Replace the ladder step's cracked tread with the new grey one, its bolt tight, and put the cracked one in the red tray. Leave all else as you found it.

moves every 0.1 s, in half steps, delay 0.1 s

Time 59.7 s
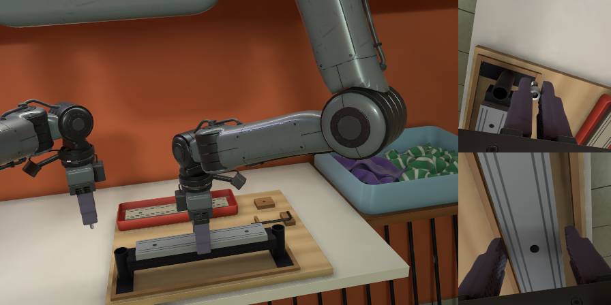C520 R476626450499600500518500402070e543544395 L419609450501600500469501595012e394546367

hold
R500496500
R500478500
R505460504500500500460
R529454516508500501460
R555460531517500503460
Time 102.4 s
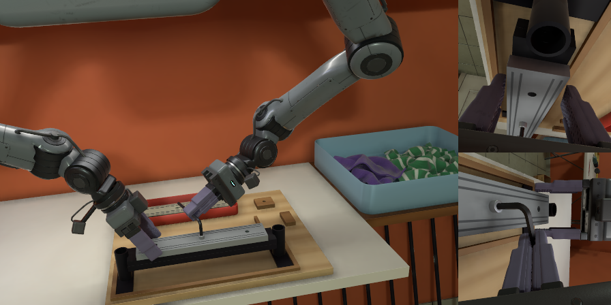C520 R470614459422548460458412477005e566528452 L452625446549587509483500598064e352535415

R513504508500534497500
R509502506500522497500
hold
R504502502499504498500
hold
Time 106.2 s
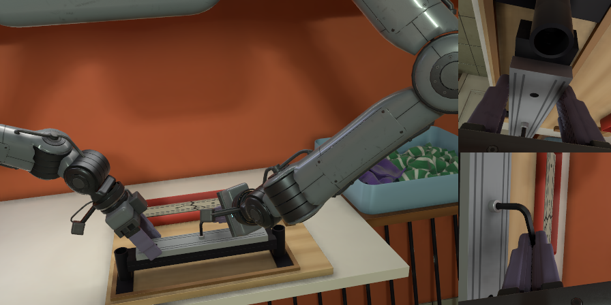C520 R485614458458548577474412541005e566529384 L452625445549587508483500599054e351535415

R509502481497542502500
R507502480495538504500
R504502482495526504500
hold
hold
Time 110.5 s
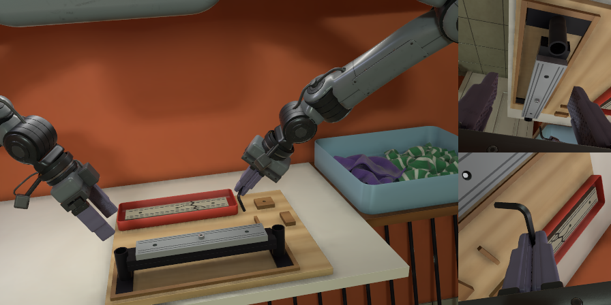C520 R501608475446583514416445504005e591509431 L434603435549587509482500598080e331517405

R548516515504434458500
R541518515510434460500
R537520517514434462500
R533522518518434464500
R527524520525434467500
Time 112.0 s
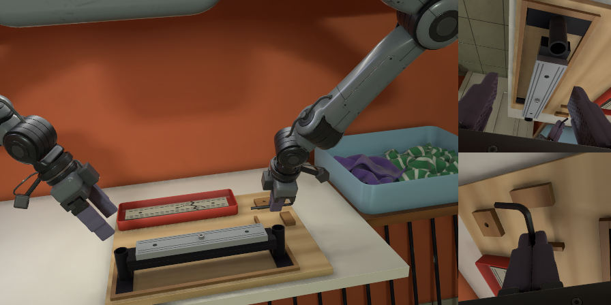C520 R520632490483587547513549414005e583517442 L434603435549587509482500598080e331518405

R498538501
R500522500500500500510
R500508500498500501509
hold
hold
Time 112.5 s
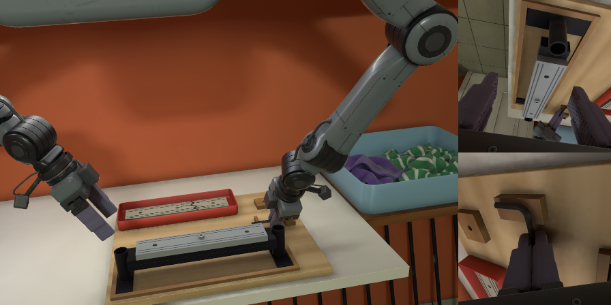C520 R520639490479585548516552416014e580520441 L434603435549587508482500598080e331518405

hold
hold
R502492496
R506480488
R509466481500500500540
R508452477500500500540
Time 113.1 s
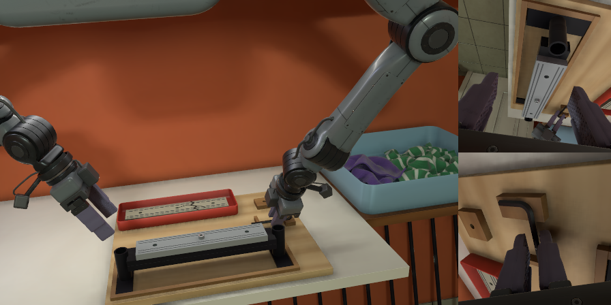C520 R520637489480585549516552416014e582518441 L434603435549587508482500598080e331518405

R512438476500500500540
R517422475500500500540
R527416483500500500527
R539418496
R544430505
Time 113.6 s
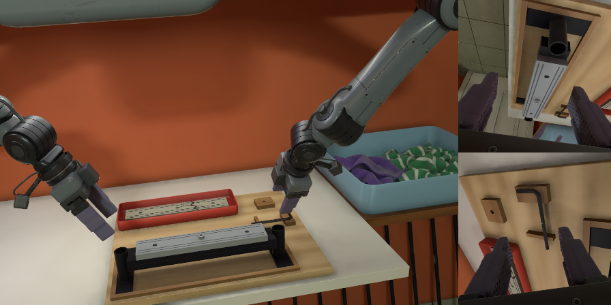C520 R526616483480585548516552416054e595499438 L434603435549587508482500598080e331518405

R537448510
R523470508
R510488503
hold
R500500500
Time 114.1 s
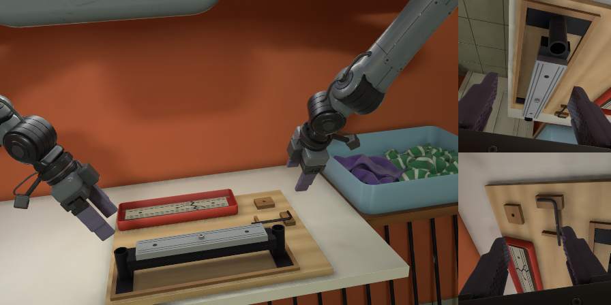C520 R533606484480585548516552416060e598490438 L434603435549587508482500598080e331518405

hold
hold
hold
hold
hold
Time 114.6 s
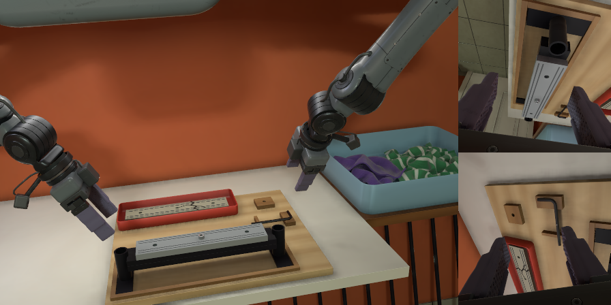C520 R533606484480585548516552416060e598490438 L434603435549587508482500598080e331518405

hold
R499500498
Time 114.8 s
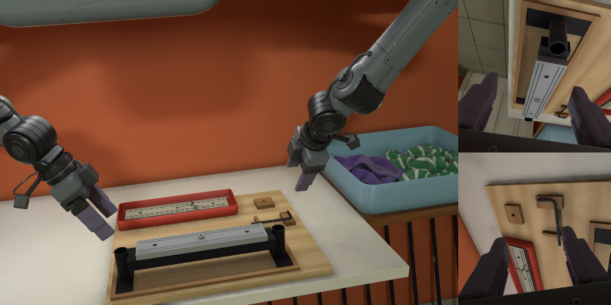C520 R533606484480585548516552416060e598490438 L434603435549587508482500598080e331518405

hold
hold
hold
hold
hold
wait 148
done
